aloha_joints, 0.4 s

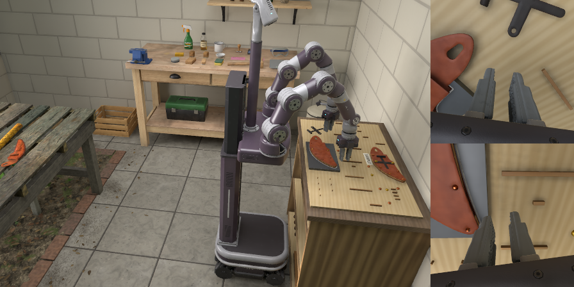R joints -22 21 32 91 -7 35 106, 433 -56 68, 4 -6 -100, 98 20 2, 22. L joints 7 18 20 116 -1 26 -55, 381 230 77, 0 1 -100, 76 65 1, 22. Torso joints 690. Base. Camera -7 -1654 1097, -12 84 -53, 99 15 1
[0.120, 0.306, 0.352, 2.031, -0.023, 0.451, -0.961, 0.23, -0.381, 0.361, 0.561, 1.591, -0.117, 0.618, 1.847, 0.23, 0.690, 0.000, 0.000, 0.000]

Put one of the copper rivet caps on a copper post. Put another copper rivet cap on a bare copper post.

[-0.157, 0.440, 0.325, 1.866, -0.012, 0.510, -0.338, 0.23, -0.140, 0.468, 0.512, 1.473, -0.181, 0.645, 1.542, 0.23, 0.690, 0.000, 0.000, 0.000]
